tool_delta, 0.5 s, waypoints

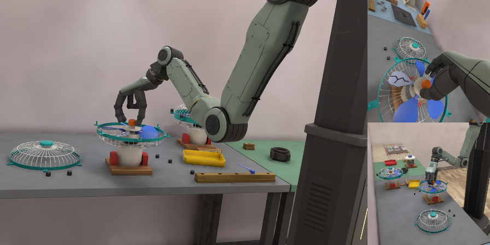R -157 283 1370, 0 100 0, -90 0 44, 49, tips 20 21 149, 31 89 150, 8 89 150, -14 49 80. Base. Camera 466, 2 20 98, 99 -12 0

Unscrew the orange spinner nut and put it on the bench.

R500490500500500500492t500507499i500497499m500496500r500500500 B500500500
